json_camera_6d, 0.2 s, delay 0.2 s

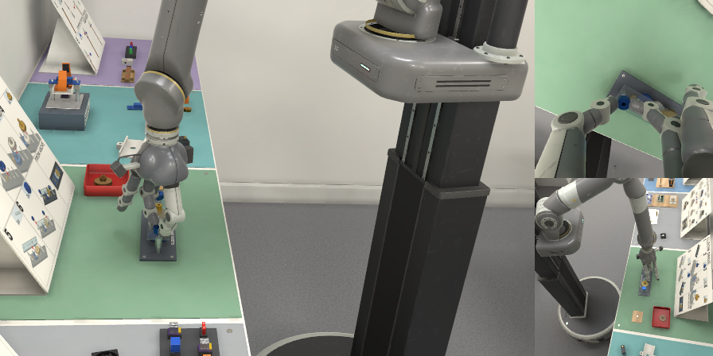R -210 88 1330, -10 90 43, -59 -40 70, 16, tips 0 -21 175, 30 103 174, 0 18 177, -30 95 176. Camera 1502, 10 -90 -43
{"arm": {"position": [-0.210, 0.088, 1.330], "rotation": [-0.800, 0.187, -0.570, -0.592, -0.399, 0.700], "gripper": 0.016, "thumb": [0.000, -0.021, 0.175], "index": [0.030, 0.103, 0.174], "middle": [0.000, 0.018, 0.177], "ring": [-0.030, 0.095, 0.176]}}

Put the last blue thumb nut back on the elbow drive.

{"arm": {"position": [-0.210, 0.088, 1.330], "rotation": [-0.801, 0.187, -0.569, -0.591, -0.399, 0.701], "gripper": 0.022, "thumb": [0.000, -0.025, 0.176], "index": [0.030, 0.102, 0.173], "middle": [0.000, 0.022, 0.177], "ring": [-0.030, 0.095, 0.176]}}
